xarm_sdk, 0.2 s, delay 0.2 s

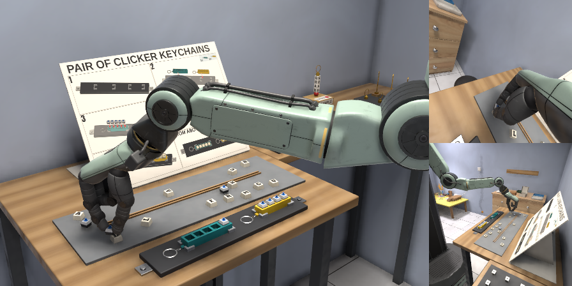R 555 440 46, 0 0 -100, 82 58 1, 0, tips 20 44 148, 22 70 150, 8 52 80, -13 50 71. Base. Camera -148 647 486, 80 -47 -38, -51 -86 0
arm.set_servo_cartesian([555.2, 439.6, 46.0, 179.7, -0.1, 125.2])
arm.set_gripper_position(0)
arm.move_thumb(19.8, 43.6, 148.4)
arm.move_index(21.8, 70.5, 150.1)
arm.move_middle(8.3, 51.9, 79.8)
arm.move_ring(-13.4, 49.6, 70.9)
base.move(0.0, 0.0, 0.0)

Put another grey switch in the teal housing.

arm.set_servo_cartesian([508.5, 334.2, 51.9, 178.6, 0.2, 104.6])
arm.set_gripper_position(1)
arm.move_thumb(20.4, 48.9, 146.7)
arm.move_index(22.5, 65.8, 148.6)
arm.move_middle(8.3, 52.4, 78.9)
arm.move_ring(-13.4, 50.1, 70.0)
base.move(0.1, 0.0, 0.0)
